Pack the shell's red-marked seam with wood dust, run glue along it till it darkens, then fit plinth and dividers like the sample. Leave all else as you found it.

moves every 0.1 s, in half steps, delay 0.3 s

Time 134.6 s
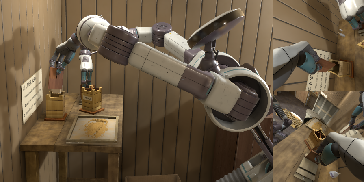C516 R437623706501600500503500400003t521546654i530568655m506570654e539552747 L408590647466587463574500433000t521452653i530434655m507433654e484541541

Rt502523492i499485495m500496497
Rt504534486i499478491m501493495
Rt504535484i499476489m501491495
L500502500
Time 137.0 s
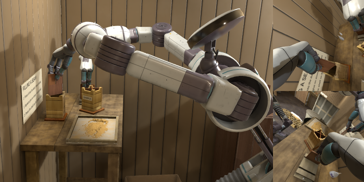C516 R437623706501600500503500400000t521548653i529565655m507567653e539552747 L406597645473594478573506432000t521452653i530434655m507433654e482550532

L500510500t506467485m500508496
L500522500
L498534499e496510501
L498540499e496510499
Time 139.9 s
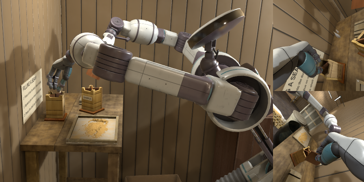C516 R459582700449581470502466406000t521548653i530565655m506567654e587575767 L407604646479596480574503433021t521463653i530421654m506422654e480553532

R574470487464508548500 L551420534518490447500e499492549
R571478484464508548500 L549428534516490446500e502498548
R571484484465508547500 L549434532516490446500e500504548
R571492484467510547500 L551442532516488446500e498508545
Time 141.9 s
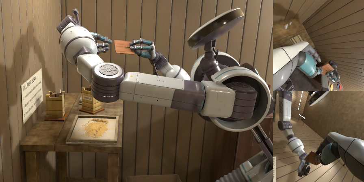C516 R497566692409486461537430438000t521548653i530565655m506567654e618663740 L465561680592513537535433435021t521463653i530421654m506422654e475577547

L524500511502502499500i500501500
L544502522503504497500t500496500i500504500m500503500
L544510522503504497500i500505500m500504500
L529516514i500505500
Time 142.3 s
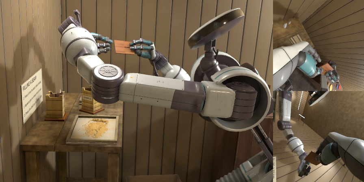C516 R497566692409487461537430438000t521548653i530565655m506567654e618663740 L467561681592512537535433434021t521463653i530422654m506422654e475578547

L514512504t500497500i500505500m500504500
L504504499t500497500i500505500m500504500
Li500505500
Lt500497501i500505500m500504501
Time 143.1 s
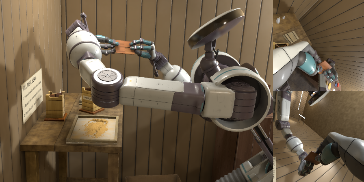C516 R497566692409487461537430439000t521548653i530565655m506567654e618663740 L474564684593510535533433433005t522456653i530432655m506430655e475581547

Lt502476490i499519493m500508495
Rt506532486i499473486 Lt504467484i499526489m501511493
Rt504524490i499479490m500494497
Rt501508497i500493497m500498499 Lt504466485m501511495
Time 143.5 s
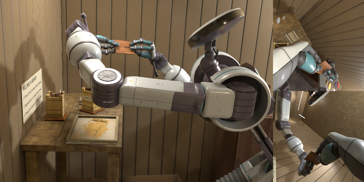C516 R497566692409486461537430439000t521548653i530565655m506567654e618664740 L474564684593510535533434433000t522453654i530434655m506433655e475581548

R501500502t500499500i500501500m500501500e494512492 Lt505466485i500524489
R503500503e489518489
R503502503i500501500m500501500e491518487
R512502503t500500499i500501500e498518485
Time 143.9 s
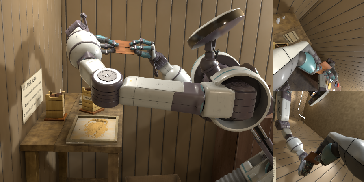C516 R497566692409486461537430438000t521546653i530566655m505568654e617664740 L474564684593510535533433433000t521453653i529435654m507434654e475581547

R523502508t500498500i500503500m500502500e504524478
R541504517t500493499i500509499m500506499e505538464
R557500526t501491500i500511499m501511499e498550452 L497500497
R564474540502502501500t501494500i500508500m500508500e476540467 L480500489495496503500e501480488
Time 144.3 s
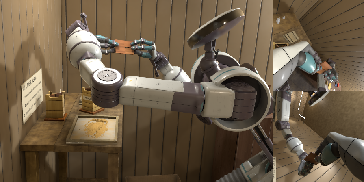C516 R500566693409486461537430439004t521545653i530568655m505570655e616669736 L474564684593510535533433433000t521453653i531436655m507434654e475581547

R563444552m500503501e453514496 L458500479487488509500
R552430553504502501500e460484525 L441504464479478517500
R537430547504504501500e479464540 L435508456469470523500
R525448531e484470531 L436510454466466526500
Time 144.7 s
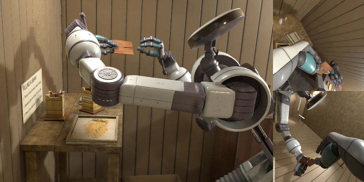C516 R512561701409487462536431437021t521537653i530578655m506580654e612676730 L469564682591514538537432437000t521453653i531436655m507434654e475577545

R516468519e481486516 L439510457464464526500
R506486508e486496505 L439514459464464526500
Re494500500 L438514461464464528500
L438514461464464528500
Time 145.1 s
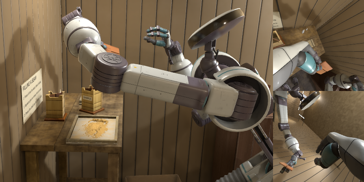C516 R519550709408487463535432435020t522537653i530578655m506579655e608670736 L455567673576539552561428466000t521453653i531436655m507434654e478561535

L440512461464464528500
L439514463464466528500
L439516465464466528500
L439516465462464527500t506465484i498522489
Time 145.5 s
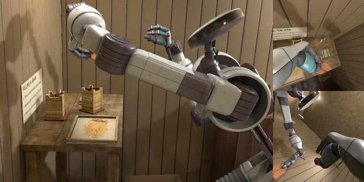C516 R519549709408487463535432435020t522537653i530578655m506579655e607670736 L438572663548569555579439507000t521453653i531436655m507434654e483544533

L439516465462464527500e516466541
L440518468464464528500e502494548
L438522467464464528500e500498554
L438522469462464527500
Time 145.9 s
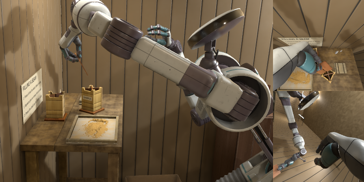C516 R519549709408487463535432436020t522537653i530578655m506579655e607670736 L423576654520588542582462542000t521453653i530436654m507434654e488534539

L442522470464466526500
L454534477470472521500
L465546482477478517500
L480546490487488509500
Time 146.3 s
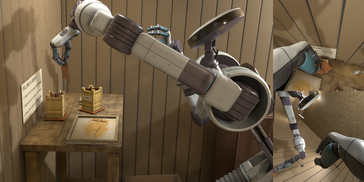C516 R518549709408487463535432435020t522537653i530578655m506579655e607670736 L411580647497597523574487566000t521453653i530436654m507434654e489532551

L492534498
L500516500
Le503496503
hold
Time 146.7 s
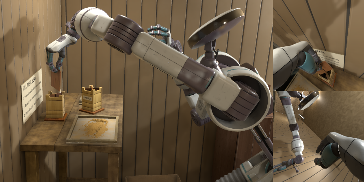C516 R518549709408487463535432436020t522537653i530578655m506579655e607670736 L405589644488599512568499574000t521453653i530436654m507434654e488535557

hold
hold
hold
L499494496499496504500
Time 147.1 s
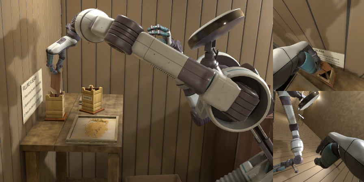C516 R519549709408487463535432436020t522537653i530578655m506579655e607670736 L406589644488599512568499574000t521453653i530436654m507434654e489534557

L500490494498492506500
L501498496499494504500
L501512498
L501518498
L499516498
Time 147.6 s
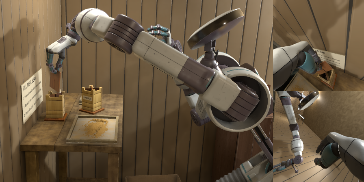C516 R519549709408487463535432436020t522537653i530578655m506579655e607671736 L405587643485598511565502576000t521453653i530436654m507434654e489533558

L501510496
L505508495
L507506496
L508504494
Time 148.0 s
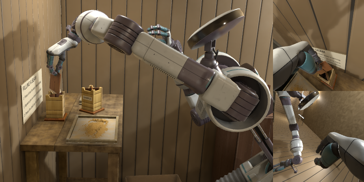C516 R518549709408487463535432436020t522537653i530578655m506579655e607671736 L405591642485598511565502576000t521453653i530436654m507434654e488535557

L505502495
L503502497499498498500
L497502503493498494500t507465484
L491504510490500489500e495520536
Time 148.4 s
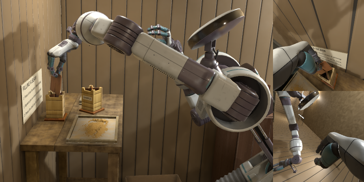C516 R519549709408487463535432436020t522537653i530578655m506579655e607671736 L407592641485598511565502576000t521453653i530436654m507434654e488535555

L488506513489502489500e493526542
L486508513489500489500e496528545
L489508511490500489500e496528545
L491508510492500492500e495530536
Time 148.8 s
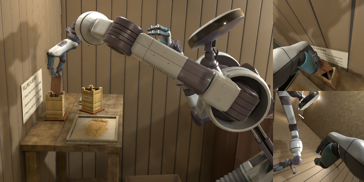C516 R519549709408487463535432435020t522537653i530578655m506579655e607670736 L406592642490599506565502576000t522453653i530436654m507434654e487538561

L495504505495500497500
hold
hold
hold
